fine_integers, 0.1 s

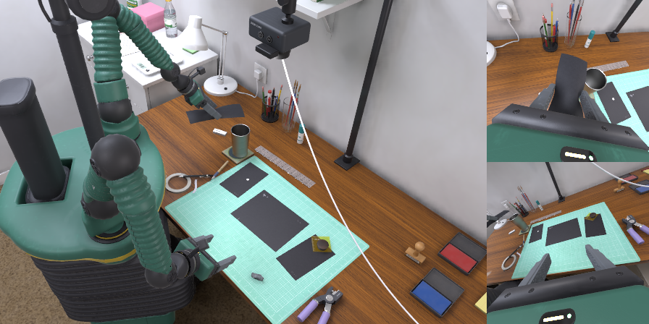R 355 -267 196, 58 58 -57, 63 -77 -14, 81. L 402 402 186, 61 10 -79, 15 -99 0, 60. Base. Camera 301 -982 1223, 11 72 -69, 99 -14 2
35474,-26669,19609,-23481,-7413,-11349,8112,40238,40223,18644,-29160,-2263,-9999,6029,0,0,0

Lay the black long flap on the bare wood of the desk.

38561,-26603,16730,-24634,-6087,-11227,6865,36462,43622,17807,-29134,-2377,-9958,5979,6,-13,-1
